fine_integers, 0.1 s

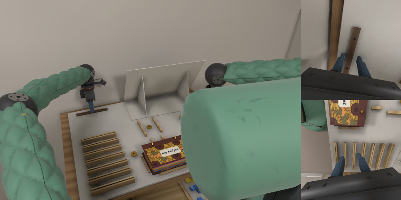R 588 -310 142, 1 0 -100, 97 26 1, 38. L 1033 125 38, 0 0 -100, -100 2 0, 36. Base. Camera -32 198 702, 80 -31 -52, -37 -93 -1
58809,-30981,14230,19081,24905,95,3754,103271,12486,3813,21991,-22401,-71,3643,0,0,0

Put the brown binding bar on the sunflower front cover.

58858,-30962,14210,19081,24909,83,3754,103365,12479,2412,21995,-22405,-61,3643,3,7,-1
